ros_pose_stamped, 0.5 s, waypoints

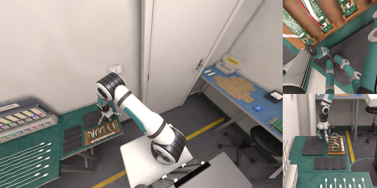R 540 263 822, 3 0 -100, 100 1 3, 18, tips 0 -17 147, 113 -36 129, 10 14 146, -10 14 147, -113 -37 129. Base. Camera 13 158 1731, 58 -26 -77, -40 -92 0
pose: {position: {x: 0.5398, y: 0.2630, z: 0.8224}, orientation: {x: 0.704, y: 0.710, z: 0.010, w: 0.010}}
gripper: {position: 0.0179}
thumb: {thumb_x: 0.0000, thumb_y: -0.0170, thumb_z: 0.1468}
index: {index_x: 0.1128, index_y: -0.0362, index_z: 0.1290}
middle: {middle_x: 0.0101, middle_y: 0.0137, middle_z: 0.1462}
ring: {ring_x: -0.0100, ring_y: 0.0136, ring_z: 0.1466}
little: {little_x: -0.1126, little_y: -0.0366, little_z: 0.1289}
base: {forward: 0.0000, left: 0.0000, turn_left: 0.000}

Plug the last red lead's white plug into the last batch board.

pose: {position: {x: 0.5368, y: 0.2623, z: 0.8224}, orientation: {x: 0.704, y: 0.710, z: 0.010, w: 0.010}}
gripper: {position: 0.0089}
thumb: {thumb_x: 0.0000, thumb_y: -0.0126, thumb_z: 0.1447}
index: {index_x: 0.1036, index_y: -0.0336, index_z: 0.1365}
middle: {middle_x: 0.0077, middle_y: 0.0113, middle_z: 0.1452}
ring: {ring_x: -0.0079, ring_y: 0.0102, ring_z: 0.1446}
little: {little_x: -0.1045, little_y: -0.0338, little_z: 0.1362}
